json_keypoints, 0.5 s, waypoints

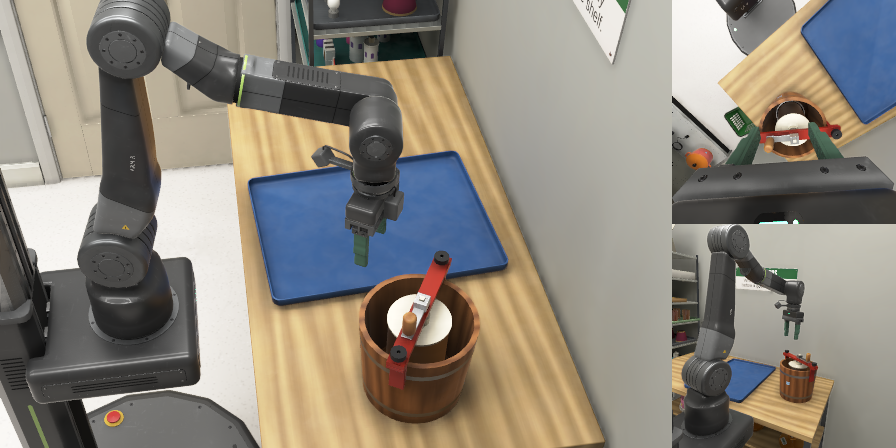R 470 -140 1155, 0 0 -100, 53 85 0, 68. Base. Camera 255 -1119 2204, 11 69 -71, 99 -15 1
{"arm": {"points": [470.3, -140.1, 1274.7, 447.0, -177.6, 1154.7, 493.6, -102.6, 1154.7]}, "base": [0.0, 0.0, 0.000]}

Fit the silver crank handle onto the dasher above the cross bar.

{"done": true}
